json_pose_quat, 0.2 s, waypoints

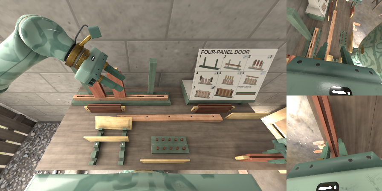R 204 -598 55, 0 0 -100, 100 0 0, 24. L 394 80 359, 1 -71 -71, -100 0 -1, 43. Base. Head 0 51. Camera 145 0 599, 62 0 -78, 0 -100 0
{"right": {"position": [0.204, -0.598, 0.055], "rotation": [0.002, -0.708, -0.706, 0.000], "gripper": 0.024}, "left": {"position": [0.394, 0.080, 0.359], "rotation": [0.267, 0.651, -0.656, 0.273], "gripper": 0.043}, "base": [0.000, 0.000, 0.000], "head": [-0.001, 0.898]}

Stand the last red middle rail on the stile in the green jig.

{"right": {"position": [0.205, -0.593, 0.122], "rotation": [0.000, -0.708, -0.706, -0.002], "gripper": 0.000}, "left": {"rotation": [0.266, 0.652, -0.657, 0.269]}, "head": [-0.004, 0.896]}
